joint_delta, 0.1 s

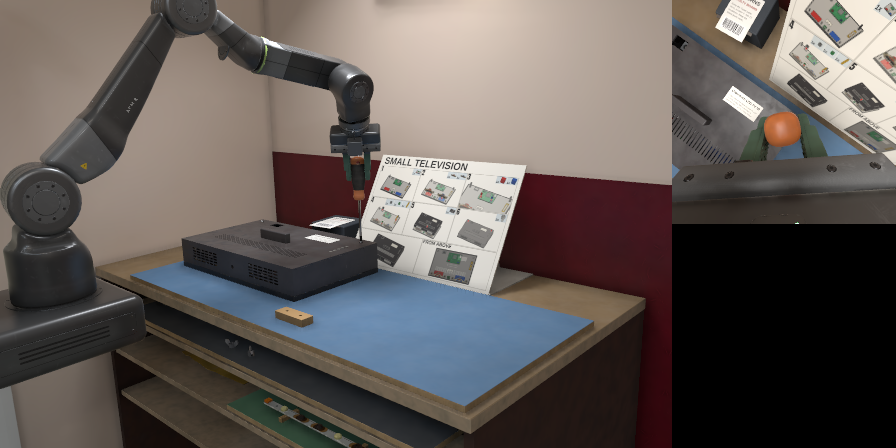R joints 12 49 55 22 62 -60, 731 -132 251, 32 26 -91, 65 -76 1, 32. Torso joints 492. Base. Camera -351 -1159 482, 68 70 -23, 71 -70 -4

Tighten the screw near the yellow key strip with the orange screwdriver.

R486487539467434627468 B500500500
